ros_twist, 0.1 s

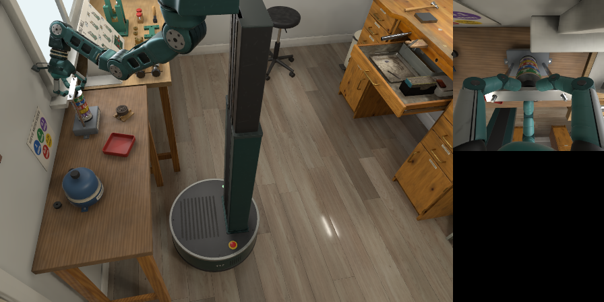R 568 -222 195, 2 -1 -100, -46 -89 0, 31, tips 0 -23 136, 19 11 135, -23 13 135. Base. Camera 83 871 1048, -10 -63 -77, -99 13 2

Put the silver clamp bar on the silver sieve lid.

twist: {linear: {x: 0.000, y: 0.000, z: 0.000}, angular: {x: 0.00, y: 0.00, z: 0.00}}
gripper: {position: 0.047}
thumb: {thumb_x: 0.000, thumb_y: -0.030, thumb_z: 0.011}
index: {index_x: 0.018, index_y: 0.015, index_z: 0.010}
middle: {middle_x: -0.044, middle_y: 0.022, middle_z: 0.050}
cmd_vel: {linear: {x: 0.000, y: 0.000}, angular: {z: 0.00}}
